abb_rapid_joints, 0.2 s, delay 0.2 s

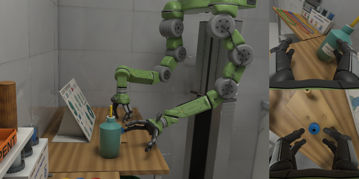R joints -13 -21 53 68 137 123 -153, 436 -115 872, 0 0 -100, 55 -84 0, 50, tips 18 -33 147, 18 33 147, -18 33 146, -18 -33 147. L joints -33 -41 45 58 66 59 34, 478 167 877, 93 30 -19, 36 -85 40, 123, tips 18 70 147, 18 -69 147, -18 -69 147, -18 69 147. Torso joints 804. Base. Camera 991 1092 1308, -46 -87 -20, -89 46 5
T_ROB_R: MoveAbsJ [-13.1,-21.4,52.7,68.1,137.3,123.2,-152.9], vmax, fine, tool0;
T_ROB_R: g_MoveTo 50.0;
T_ROB_R: Set_thumb [18.2,-33.3,146.9];
T_ROB_R: Set_index [18.4,32.7,146.5];
T_ROB_R: Set_middle [-18.4,33.1,146.4];
T_ROB_R: Set_ring [-18.4,-33.1,146.6];
T_ROB_L: MoveAbsJ [-33.2,-40.7,45.5,57.8,65.8,59.0,34.5], vmax, fine, tool0;
T_ROB_L: g_MoveTo 122.6;
T_ROB_L: Set_thumb [18.4,69.5,146.7];
T_ROB_L: Set_index [18.4,-69.1,146.7];
T_ROB_L: Set_middle [-18.4,-69.3,146.7];
T_ROB_L: Set_ring [-18.4,69.3,146.7];
Set_torso [804.4];
Set_base [0.0,0.0,0.0];

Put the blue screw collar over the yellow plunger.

T_ROB_R: g_MoveTo 49.6;
T_ROB_R: Set_thumb [18.2,-33.4,146.8];
T_ROB_R: Set_index [18.4,32.8,146.5];
T_ROB_R: Set_middle [-18.4,33.2,146.3];
T_ROB_R: Set_ring [-18.4,-33.2,146.6];
T_ROB_L: MoveAbsJ [-35.0,-42.5,47.1,56.3,59.3,44.5,21.2], vmax, fine, tool0;
T_ROB_L: g_MoveTo 122.4;
T_ROB_L: Set_thumb [18.4,69.4,146.7];
T_ROB_L: Set_index [18.4,-69.0,146.8];
T_ROB_L: Set_middle [-18.4,-69.3,146.8];
T_ROB_L: Set_ring [-18.4,69.3,146.8];
Set_base [0.0,-0.1,0.0];
